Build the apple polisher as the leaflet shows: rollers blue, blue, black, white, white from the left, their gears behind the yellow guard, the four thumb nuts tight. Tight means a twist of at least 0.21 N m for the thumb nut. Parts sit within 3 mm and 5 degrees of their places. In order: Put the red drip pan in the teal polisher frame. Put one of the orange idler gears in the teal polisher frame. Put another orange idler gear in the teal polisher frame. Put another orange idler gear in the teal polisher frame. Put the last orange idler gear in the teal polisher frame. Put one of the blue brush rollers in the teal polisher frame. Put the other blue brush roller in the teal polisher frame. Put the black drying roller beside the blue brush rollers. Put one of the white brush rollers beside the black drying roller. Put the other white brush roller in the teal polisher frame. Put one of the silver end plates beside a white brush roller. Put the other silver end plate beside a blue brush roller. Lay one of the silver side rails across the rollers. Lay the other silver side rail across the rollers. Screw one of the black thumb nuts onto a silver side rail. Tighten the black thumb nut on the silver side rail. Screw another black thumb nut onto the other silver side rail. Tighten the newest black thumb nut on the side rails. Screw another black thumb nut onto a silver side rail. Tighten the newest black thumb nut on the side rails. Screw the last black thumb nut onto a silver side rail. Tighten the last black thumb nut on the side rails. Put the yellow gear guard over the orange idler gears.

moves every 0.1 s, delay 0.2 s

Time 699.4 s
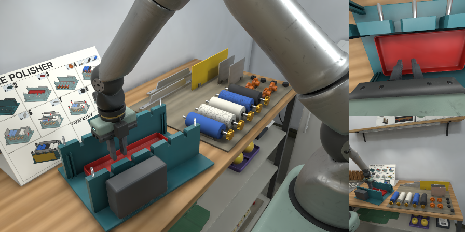C531 R468628414501600501575498567022e522502386

R541495534500498500522
R541495535500498499500
R541495535
R542496534500498500500
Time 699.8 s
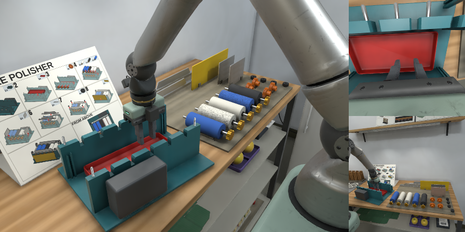C531 R486625430501600501573498569044e533498394

R542496535
R542496535500499500500
R541497534500498500500
R541497534500498500500
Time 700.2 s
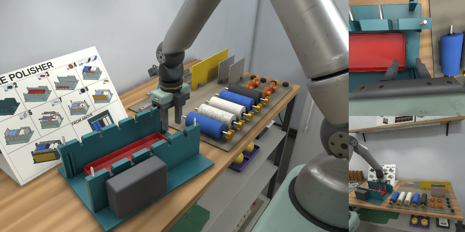C531 R504623445501600501571499570044e544496401

R542497535500498500500
R542497535500498500500
R541497534500498500500
R541497534500498499500
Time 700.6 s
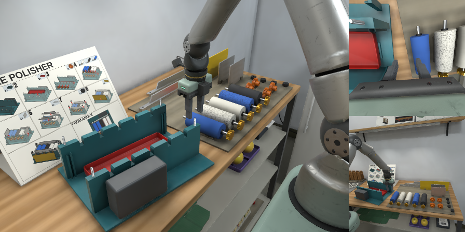C531 R523622461500600501569499573044e554496408

R541497535500498500500
R542497535500498500500
R542497534500498500500
R541497534
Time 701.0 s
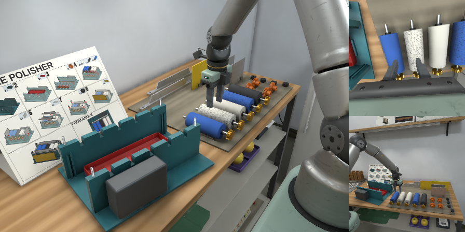C531 R541621476500600501566499575044e564499415

R541497534500498500500
R541497534
R541498535500499500500
R542498535500498500500
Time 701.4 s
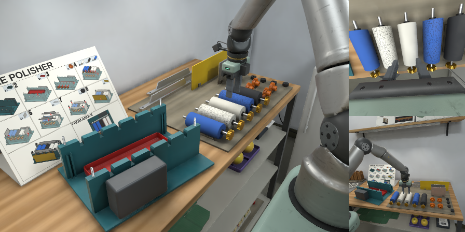C531 R559619491500600500564500577044e573504422

R542499534
R542499534501499500500
R541500534501499500500
R541501535500499500500
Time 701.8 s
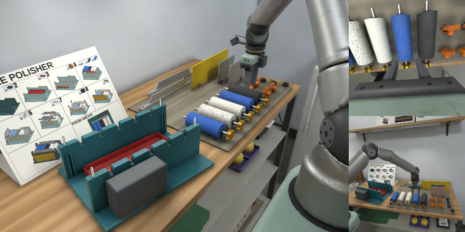C531 R577619506500600500562500578044e582512430

R541503534500499500500
R540506533
R536509529500499499500
R523516520
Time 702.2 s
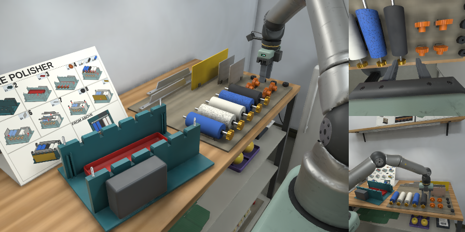C531 R595620522500600500561500579044e591527438

R511519510501500500500
R503512503
R500504501
hold
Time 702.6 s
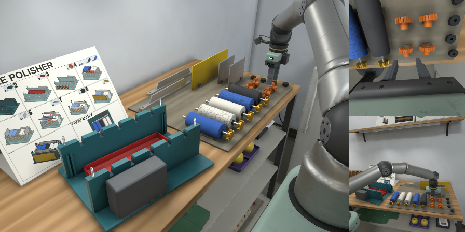C531 R602626527500600500561500579044e594537442

hold
R500509499
R499519499
R499524499
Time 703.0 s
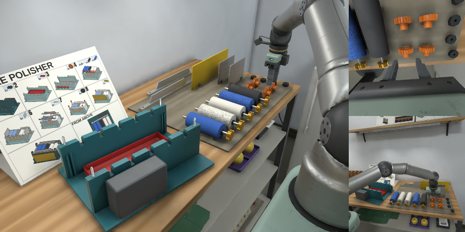C531 R602628527500600500561500579044e594537442

R500522499500501500500
R500520499
R500517500500500500500
R500510500
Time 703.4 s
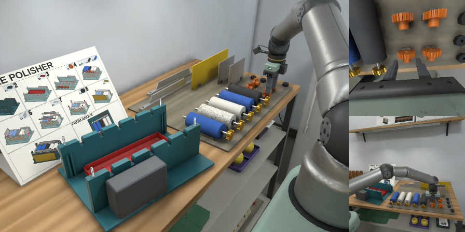C531 R602638527500600500561500579044e594542444

R500504500
hold
R500500500500500500460
R500500500500500500460
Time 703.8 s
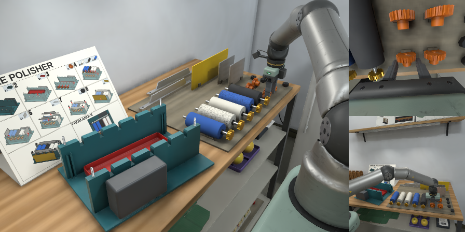C531 R602640527500600500561500579044e594544445

R500500500500500500474
hold
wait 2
R499486500500498500500
R495472498500495500500
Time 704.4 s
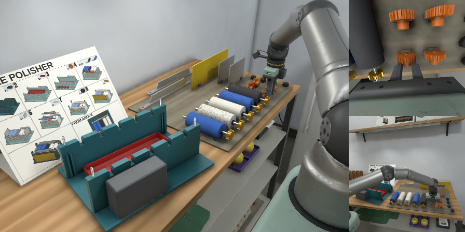C531 R602640527500600500561500579021e594544445

R484464492500491500500
R471465486500486500500
R461469482500483500500
R456475479499482500500
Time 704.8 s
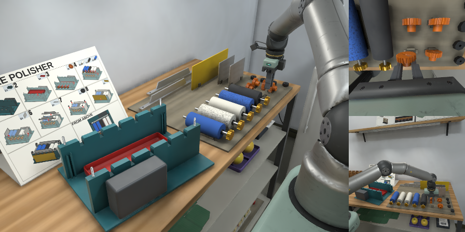C531 R595627523500600501550500587021e591531440

R455481478499481500500
R455484478500481500500e488475485
R455487478500481500500
R456489479499481500500
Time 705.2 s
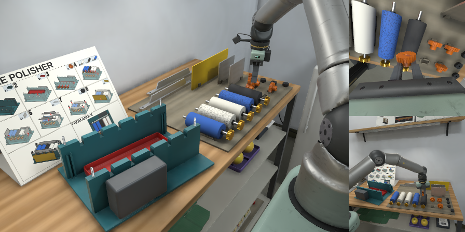C531 R575617514500600501523499597021e585518433

R457490480499481500500
R458491480500481500500
R458493480500481500500
R459493481500481500500
